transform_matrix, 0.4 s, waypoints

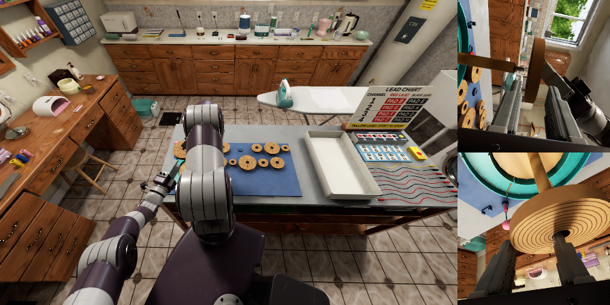R 352 -502 246, 61 5 -79, 1 100 7, 48. L 345 -374 228, 6 -100 0, 0 0 100, 31. Base. Head -69 52. Camera -32 -73 853, 22 -57 -79, -93 -36 0
right matrix: -0.792 0.010 0.610 0.352 0.053 0.997 0.053 -0.502 -0.608 0.075 -0.790 0.246; gripper: 0.048
left matrix: 0.998 0.001 0.059 0.345 0.059 0.000 -0.998 -0.374 -0.001 1.000 0.000 0.228; gripper: 0.031
base: 0.000 0.000 0.000
head: -1.207 0.908

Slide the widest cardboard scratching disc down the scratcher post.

right matrix: -0.796 0.010 0.606 0.353 0.047 0.998 0.046 -0.502 -0.604 0.065 -0.794 0.246; gripper: 0.046
left matrix: 0.998 0.004 0.065 0.347 0.065 -0.006 -0.998 -0.415 -0.004 1.000 -0.006 0.228; gripper: 0.026
head: -1.205 0.908
